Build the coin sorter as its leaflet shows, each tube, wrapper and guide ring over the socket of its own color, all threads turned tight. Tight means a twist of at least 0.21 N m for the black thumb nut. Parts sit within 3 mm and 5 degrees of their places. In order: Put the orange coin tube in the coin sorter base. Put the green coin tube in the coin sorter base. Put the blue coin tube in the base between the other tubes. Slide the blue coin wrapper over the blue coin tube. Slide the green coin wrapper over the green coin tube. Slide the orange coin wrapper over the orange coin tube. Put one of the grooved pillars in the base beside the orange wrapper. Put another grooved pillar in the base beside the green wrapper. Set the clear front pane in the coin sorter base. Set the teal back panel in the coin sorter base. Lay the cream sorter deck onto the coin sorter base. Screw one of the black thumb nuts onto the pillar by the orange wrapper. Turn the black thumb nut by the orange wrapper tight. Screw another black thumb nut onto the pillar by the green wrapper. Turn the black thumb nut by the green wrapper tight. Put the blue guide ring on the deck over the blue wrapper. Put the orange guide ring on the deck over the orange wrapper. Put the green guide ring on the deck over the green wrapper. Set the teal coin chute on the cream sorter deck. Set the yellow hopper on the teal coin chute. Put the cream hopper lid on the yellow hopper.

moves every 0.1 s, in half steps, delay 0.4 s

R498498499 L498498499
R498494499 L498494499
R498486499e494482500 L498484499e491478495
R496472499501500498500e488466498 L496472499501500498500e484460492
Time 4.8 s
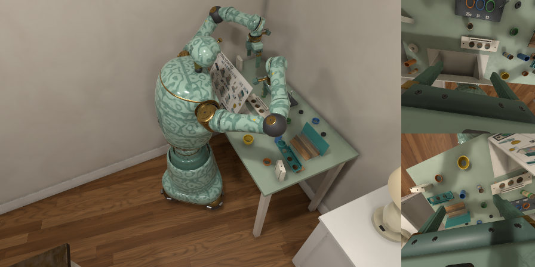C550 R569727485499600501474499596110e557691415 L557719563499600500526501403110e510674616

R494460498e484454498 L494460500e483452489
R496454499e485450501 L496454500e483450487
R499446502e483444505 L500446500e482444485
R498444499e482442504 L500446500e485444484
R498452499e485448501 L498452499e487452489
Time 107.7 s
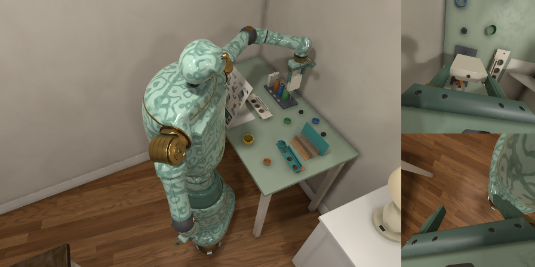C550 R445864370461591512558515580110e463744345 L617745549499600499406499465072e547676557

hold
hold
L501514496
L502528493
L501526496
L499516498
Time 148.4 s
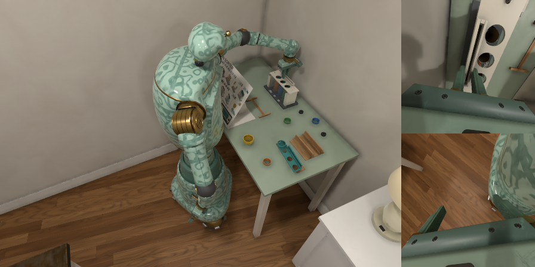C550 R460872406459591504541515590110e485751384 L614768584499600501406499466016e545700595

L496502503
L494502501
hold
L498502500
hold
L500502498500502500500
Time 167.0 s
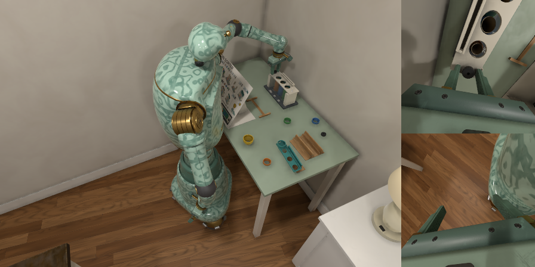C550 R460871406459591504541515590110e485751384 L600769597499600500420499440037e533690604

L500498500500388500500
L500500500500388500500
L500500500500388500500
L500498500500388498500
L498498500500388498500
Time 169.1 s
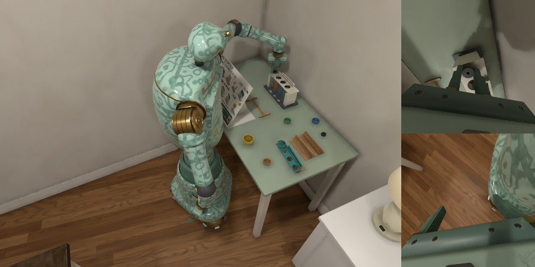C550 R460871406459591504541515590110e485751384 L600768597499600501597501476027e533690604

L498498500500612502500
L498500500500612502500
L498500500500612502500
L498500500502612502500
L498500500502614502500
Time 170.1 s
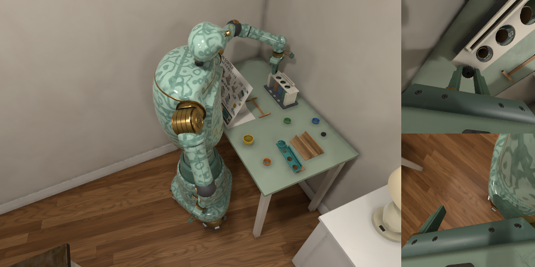C550 R460871406459591504541515590110e485751384 L600768597499600500430500428027e533691605

L500500500500612500500
L500500500500612500500
L500500500500614500500
L500500500500614502500
L500500500502612500500
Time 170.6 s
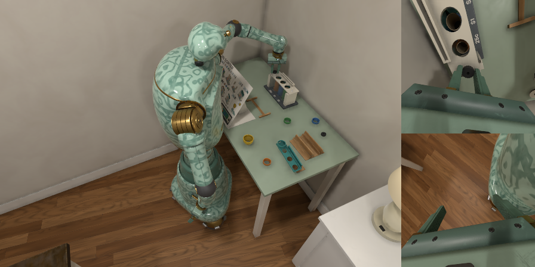C550 R460871406459591504541515590110e485751384 L600768597499600500404499526027e533691604

L500500500502612500500
L500500500500604502500
L500500500500566502500
L500500500502524500500
hold
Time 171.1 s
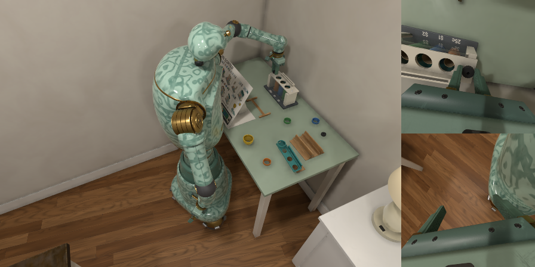C550 R460871406459591504541515590110e485751384 L600769597500600500477500597027e532691605

hold
hold
hold
L500500500500500500510
hold
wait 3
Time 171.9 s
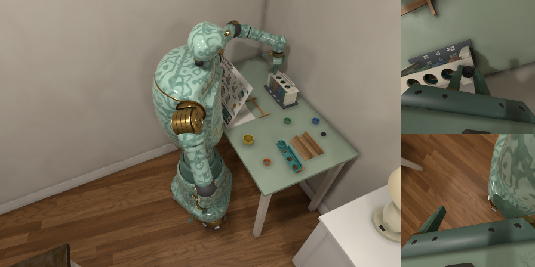C550 R460871406459591504541515590110e485751384 L600769597499600500517500599027e532692604

hold
hold
hold
L498498500500474500500
L500498500500428500500
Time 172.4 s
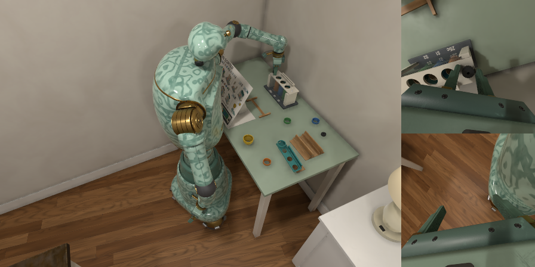C550 R460871406459591504541515590110e485751384 L600769597499600500517500598037e532692604

L500500500500398500500
L500500500500388500500
L500498500500388500500e502492500
L498498500500388500500
L498498500502388500500
L498500500500388500500
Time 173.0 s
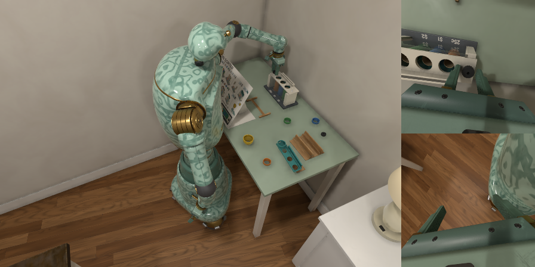C550 R460871406459591504541515590110e485751384 L600769597499600500462499592037e533692604

L500500500500386498500
L500498500500386500500
L500498500500388500500
L500500500500388500500
L500500500500388500500
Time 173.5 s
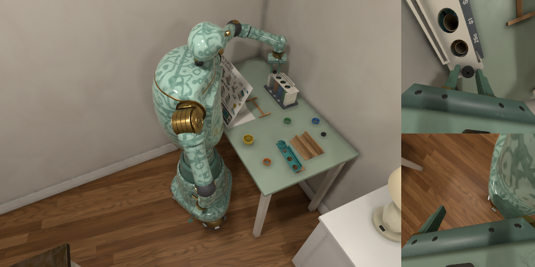C550 R460871406459591504541515590110e485751385 L600769597499600500401499510037e533691604

L500498500500388498500
L500498500500388498500
L498498500500388500500
L500500500500388500500
L500500500500388500500
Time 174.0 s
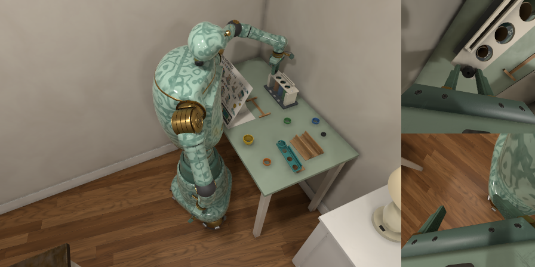C550 R460871406459591504541515590110e485751385 L600769597499600501443500418037e533691604

L500498498500388498500e504494499
L498498498500388498500
L498498500500386498500
L500500500498388500500
L500500500498414500500
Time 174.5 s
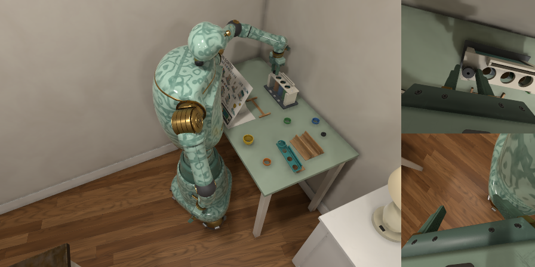C550 R460871406459591504541515590110e485751385 L600769597499600501545501411037e533691604

L500500500500458500500
L498498500500490500481
hold
hold
hold
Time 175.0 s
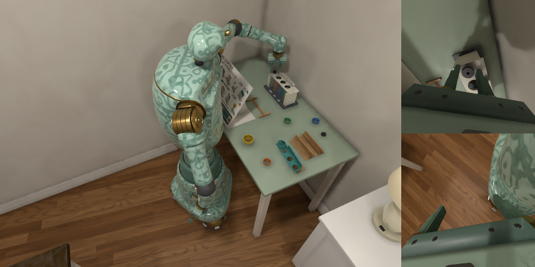C550 R460871406459591504541515590110e485751385 L600769597499600500598501482037e533690604

L500498500500526498500
L500498500500570500500
L500498500500602500500
L500498500500612500500
L498498500500612500500
L498498500500612500500
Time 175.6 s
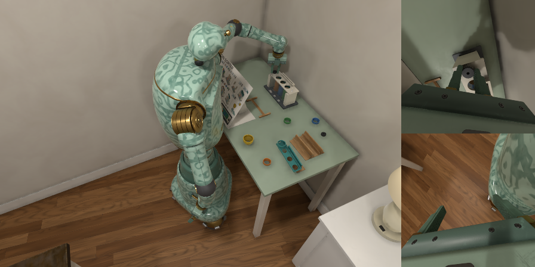C550 R460871406459591504541515590110e485751385 L600769597499600500597501475027e533690604

L498498500500612500500e500494502
L498498500500612500500
L498498500500612502500
L498498500500614500500
L498498500500612500500
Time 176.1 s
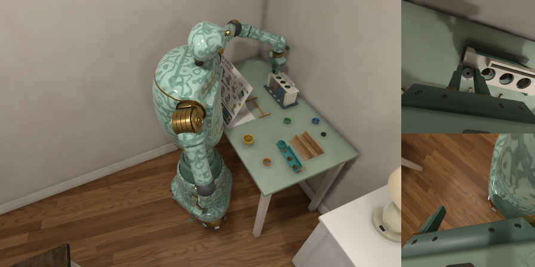C550 R460871406459591504541515590110e485751385 L600769597499600501530501404027e533691604

L498498500502612502500
L498500502502612500500
L498500502500612500500
L498500502502612502500
L500500502502614500500
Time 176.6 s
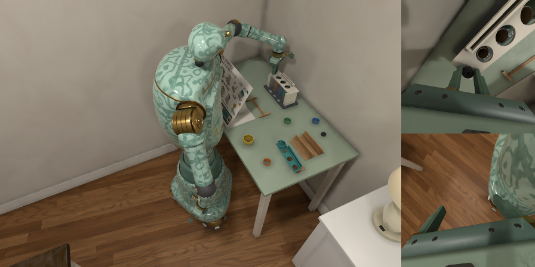C550 R460871406459591504541515590110e485751384 L600769597499600500430500428027e533690605

L500500502502614500500
L500500502502612500500
L500500502500612500500
L500500502502612500500e502496500
L500500502502612500500
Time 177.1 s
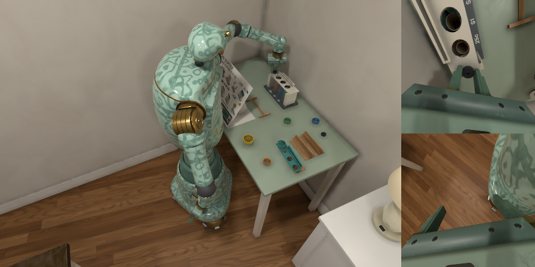C550 R460871406459591504541515590110e485751384 L600769597499600500404499527027e533691605

L500500502502612502500
L500500502502588502500
L500500502502542500500
hold
hold
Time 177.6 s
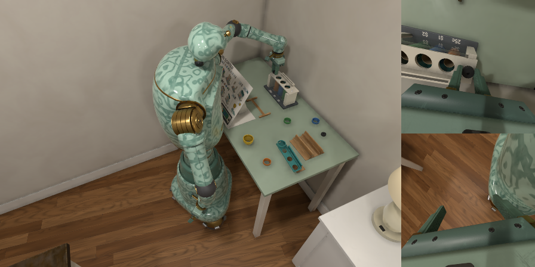C550 R460871406459591504541515590110e485751384 L600769597500600500477500597027e532691605

L500500500502500500510
hold
hold
L500498500500500500500
L500498500500492500500
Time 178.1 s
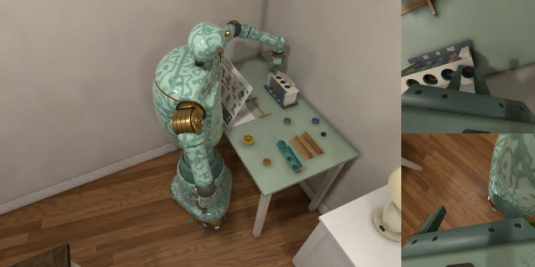C550 R460872406459591504541515590110e485751384 L600769597499600500517500599027e532691605

L500500500500452500500
L500500500500410500500
L500498500500392500500
L498498500500388498500
L498500498500388498500
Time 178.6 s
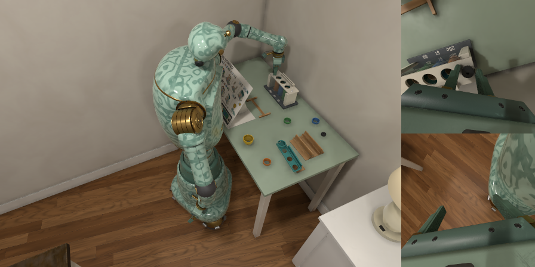C550 R460871406459591504541515590110e485751384 L600769597499600501515499599037e533692604

L500500500500388500500
L500498500500388500500
L500498500500388500500
L498498500500386500500
L500500500500386500500e500490500
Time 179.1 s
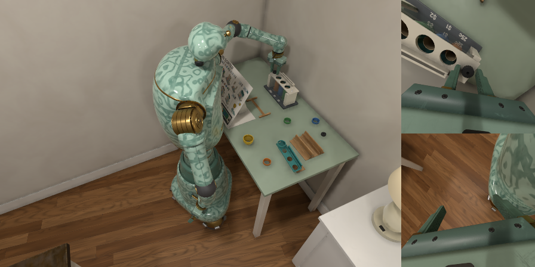C550 R460871406459591504541515590110e485751384 L600769597500600501427499568037e532691605

L500500500500388498500
L500498500500388498500
L498498500500388500500
L498498500500388500500
L500500498500388500500
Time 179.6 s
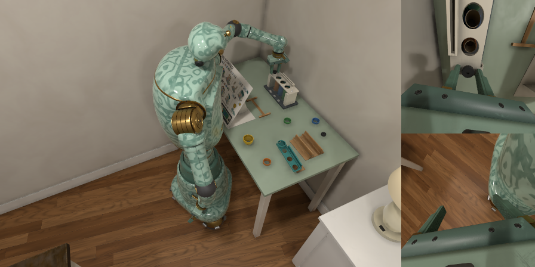C550 R460871406459591504541515590110e485751384 L600769597499600501405499468037e533691604

L500500500498388498500
L500498500500388498500
L500498500500388500500
L500500498500388500500
L500500500500388498500
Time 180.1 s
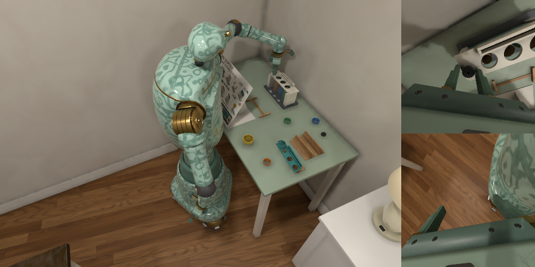C550 R460871406459591504541515590110e485751384 L600769597499600501482501402037e533690604

L498498500500388498500
L498498500500394498500
L500500500500434500500
L500500500500478500481
hold
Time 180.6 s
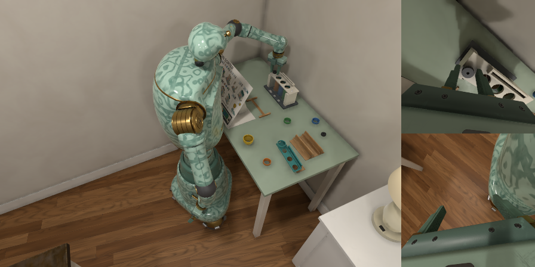C550 R460871406459591504541515590110e485751384 L600769597499600501578501437037e533690604

hold
hold
L500498500500508500500
L500498500500548500500
L500498500500590500500
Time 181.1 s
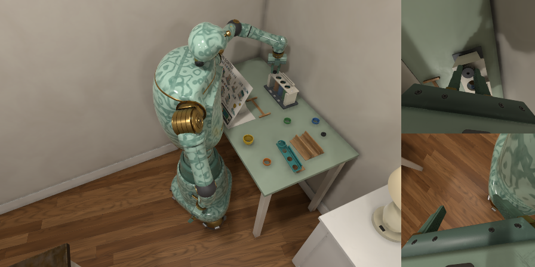C550 R460871406459591504541515590110e485751384 L600769597499600501599501483027e533690604

L498500500500608500500
L498500500500612502500e500494500
L498500500500612502500
L498500500500612502500
L498500500500612502500
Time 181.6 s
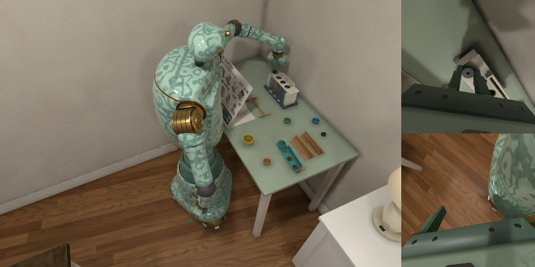C550 R460871406459591504541515590110e485751384 L600769597500600501581501441027e533690604

L498500500500612502500
L498500500502612502500
L498500500502614502500
L498500500502614502500
L498500500502612502500
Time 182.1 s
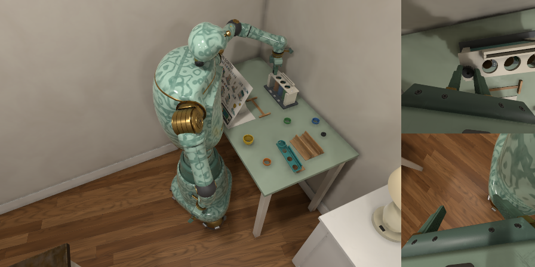C550 R460871406459591504541515590110e485751384 L600769597500600500488500401027e533690605

L498500500502612500500
L500500500502614500500
L500500502502612500500
L500500502500612500500
L500500502500612500500e502494500
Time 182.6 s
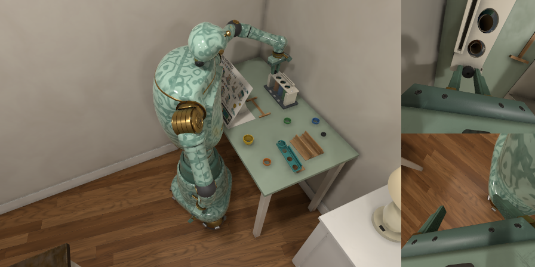C550 R460871406459591504541515590110e485751384 L600769597499600500407499464027e533691604

L500500502502612500500
L500500500502612500500
L500500500500612500500
L500500500500614502500
L500500500502606502500
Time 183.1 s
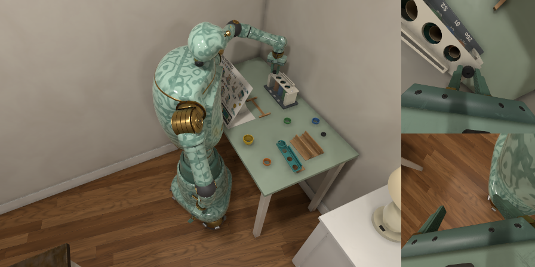C550 R460871406459591504541515590110e485751384 L600769597499600500423499564027e533691604

L500500500502564500500
L500500500502522500500
hold
hold
L500500500500500500510
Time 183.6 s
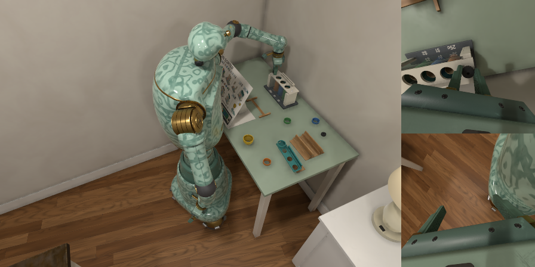C550 R460871406459591504541515590110e485751384 L600769597499600500513500599027e533691604

hold
L500500500502500500500
hold
L500498500500492500500
L500498500500452500500
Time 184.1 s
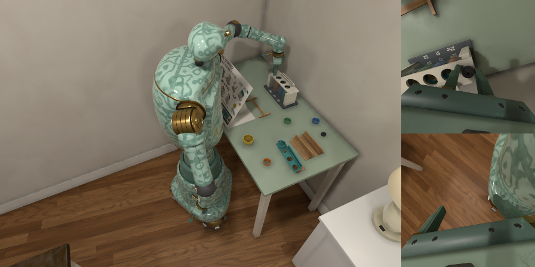C550 R460871406459591504541515590110e485751384 L600769597499600500517500599037e533692604

L500500500500410500500
L498500500500392500500
L498498500500388498500
L500498500500388498500
L500500500500388500500
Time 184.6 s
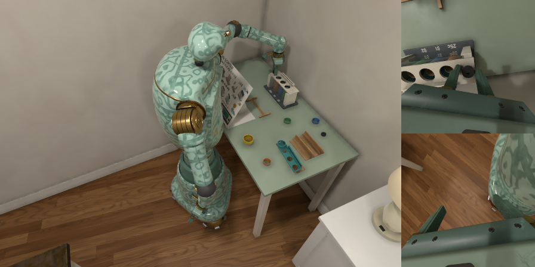C550 R460871406459591504541515590110e485751384 L600769597499600501492499600037e533692604

L500500500500388500500
L500498500500388500500
L498498500500388500500
L498500500500388500500e502492500
L500500500500386500500
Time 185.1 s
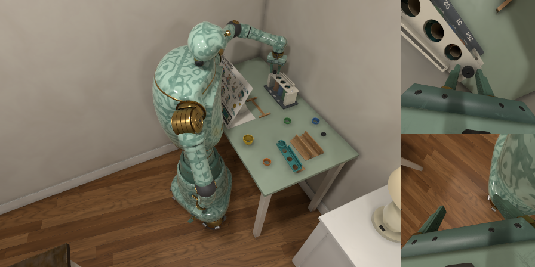C550 R460871406459591504541515590110e485751384 L600769597499600501409499541037e533692604

L500498500500386498500
L498498500500388498500
L498498500500388500500
L500500500500388500500
L500500500500388500500
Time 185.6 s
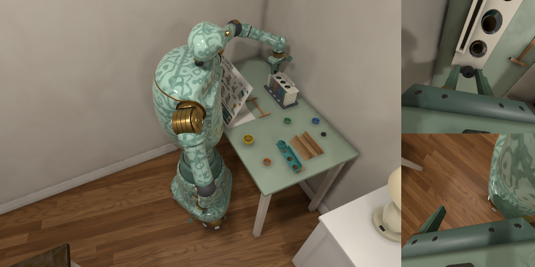C550 R460871406459591504541515590110e485751385 L600769597499600501420500440037e533691604

L500498500500388498500
L500498500500388498500
L500500500498388498500
L500500500498388498500
L498500500500388500500
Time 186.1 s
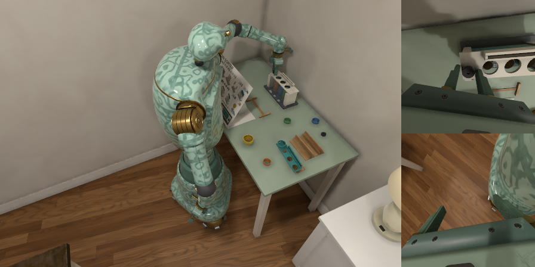C550 R460871406459591504541515590110e485751385 L600769597499600501515501401037e533690604

L498498500500396500500
L500498498500436500500
L500498500500478500481
L500500500500496500500
hold
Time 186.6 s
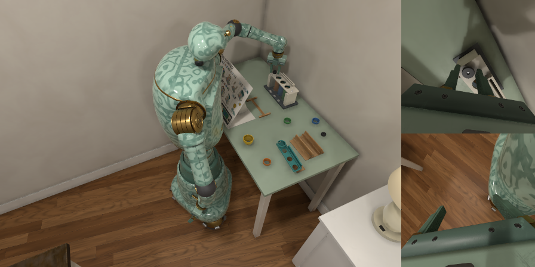C550 R460871406459591504541515590110e485751385 L600769597499600501594501465037e533690604

hold
L500500500500508500500
L500500500500548500500
L500500500500590500500e502494500
L500500500500608500500
L498500500500612500500
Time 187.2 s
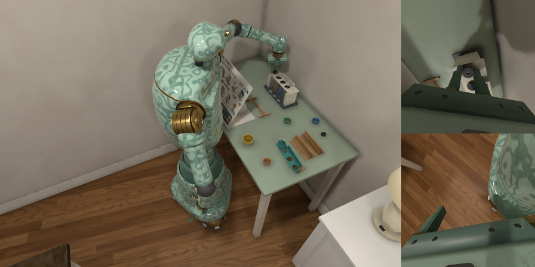C550 R460871406459591504541515590110e485751385 L600769597499600501599501483027e533690604

L498500500500612502500
L500500500500612502500
L500500500500612502500
L500500500502614502500
L498500500502614500500
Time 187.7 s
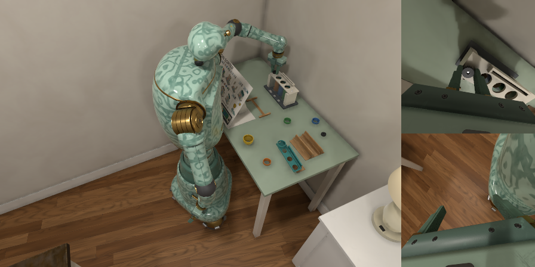C550 R460871406459591504541515590110e485751385 L600769597500600501558501419027e533690604

L498500500502612500500
L498500500502612500500
L500500500502612500500
L500500500502612500500
L500500500502612500500
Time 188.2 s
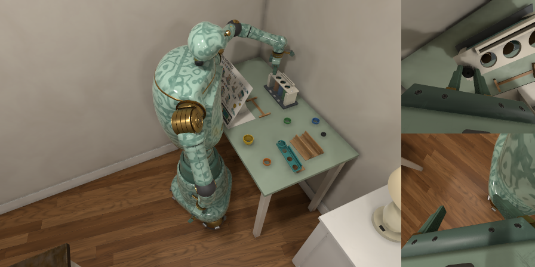C550 R460871406459591504541515590110e485751385 L600769597499600500456500410027e533691604

L500500500502612500500
L500500500502612500500e504498499
L500500500502614500500
L500500500502614500500
L500500500500612502500
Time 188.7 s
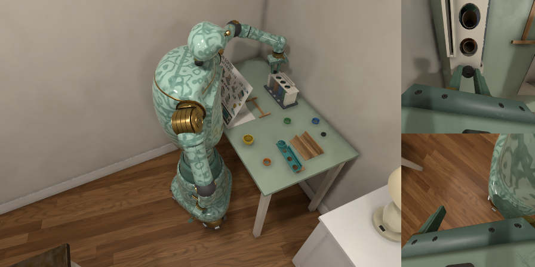C550 R460871406459591504541515590110e485751385 L600769597499600500400499495027e533691604

L500502500500612502500
L500502500502612500500
L500502500502604500500
L500502500500566502500
hold
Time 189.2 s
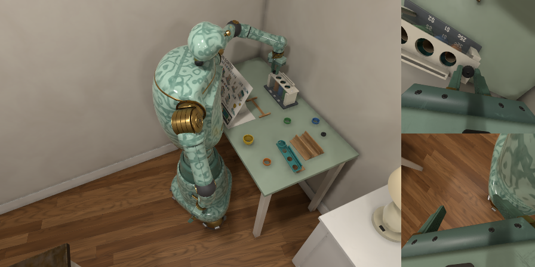C550 R460871406459591504541515590110e485751385 L600769597499600500448499585026e533692604

hold
hold
L500500500502500500510
hold
hold
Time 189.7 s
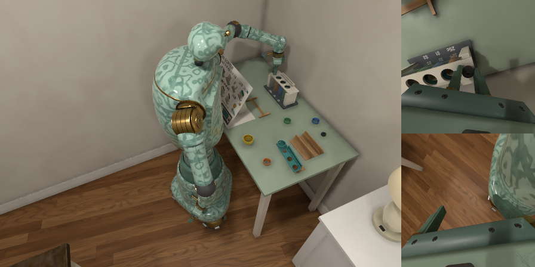C550 R460871406459591504541515590110e485751385 L600769597499600500517500599026e533692604

L500500500
L500500500500474500500
L500500500500428498500
L498498500500398498500
L498498500500388500500e502494500
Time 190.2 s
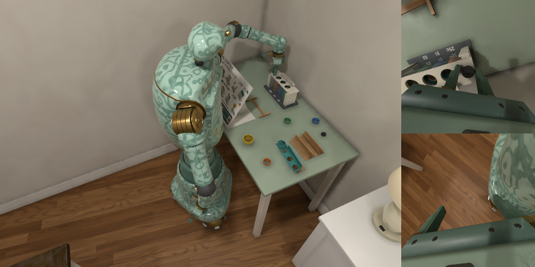C550 R460871406459591504541515590110e485751385 L600769597499600501517499598036e533692604

L500498500500388500500
L500500500500388498500
L498500500500388500500
L498498500500388500500
L500498500500388498500
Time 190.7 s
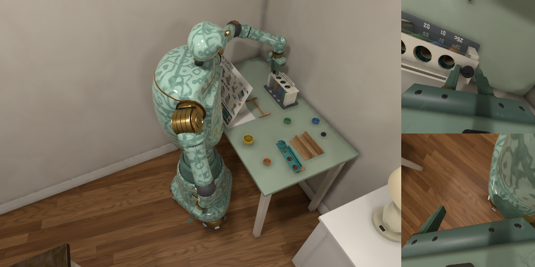C550 R460871406459591504541515590110e485751385 L600769597499600501442499582036e533692604

L500500500500388498500
L500500500500388500500
L500500500498386500500
L500498500498388500500
L498498500500388500500e504494499
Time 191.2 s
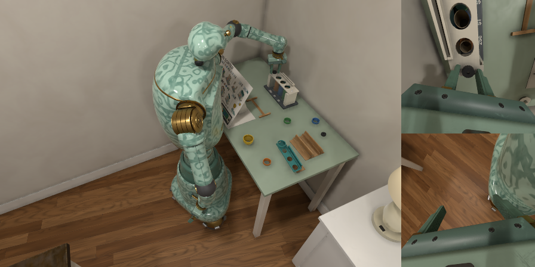C550 R460871406459591504541515590110e485751385 L600769597500600501401500489036e533691604

L500498498500388500500
L500498498500388498500
L498500500500388498500
L498500500500388500500
L500498500500388500500
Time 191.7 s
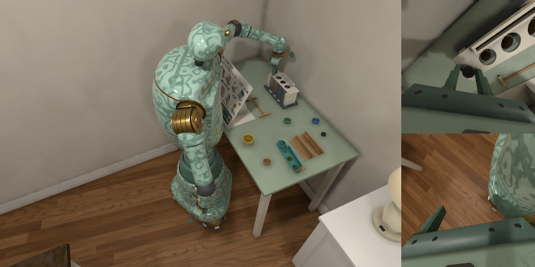C550 R460871406459591504541515590110e485751385 L600769597499600501462500407036e533691604

L500498500500388500500
L500500500500388498500
L500500500500388498500
L498498500500412500500
L500498500500458500500
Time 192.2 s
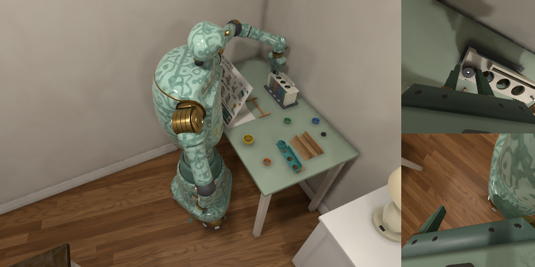C550 R460871406459591504541515590110e485751385 L600769597499600501563501422036e533690604

L500500500500490500464
hold
hold
hold
L500500500500526500500
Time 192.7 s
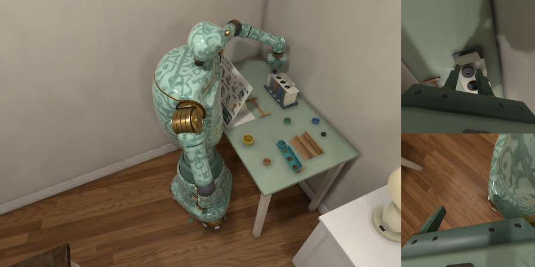C550 R460871406459591504541515590110e485751385 L600769597499600501599501483036e533690604

L500500500500570500500
L500500500500598500500
L498500500500606500500e500494502
L498500500500608502500
L498500500500608502500
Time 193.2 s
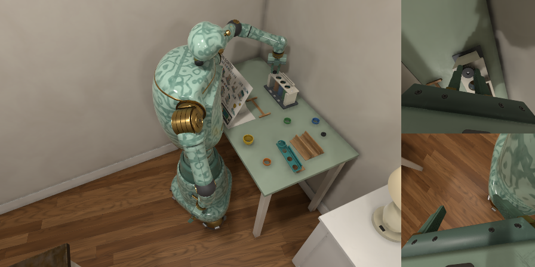C550 R460871406459591504541515590110e485751385 L600769597499600501595501468026e533690604

L498500500500608502500
L498500500500608502500
L498500500502608502500
L498500500502610502500
L498500500502610502500
